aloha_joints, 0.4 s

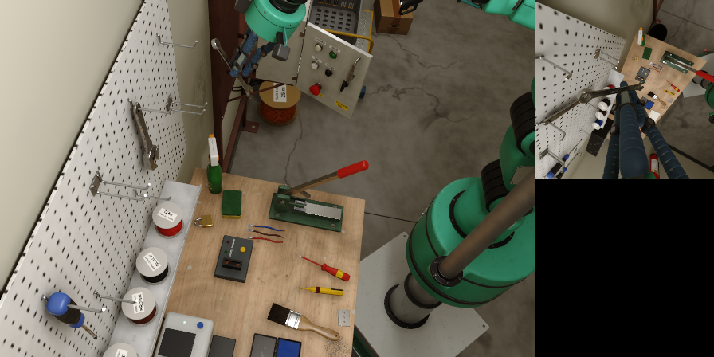R joints -49 12 -10 87 0 69 30, 508 557 735, 25 28 -93, 35 -92 -19, 16. Torso joints 244. Camera -106 970 1500, 40 -34 -85, -57 -82 7
[-0.863, 0.218, -0.176, 1.510, -0.004, 1.207, 0.531, 0.13, 0.244]

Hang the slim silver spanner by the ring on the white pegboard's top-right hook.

[-0.857, 0.327, -0.196, 1.350, -0.002, 1.397, 0.524, 0.07, 0.244]
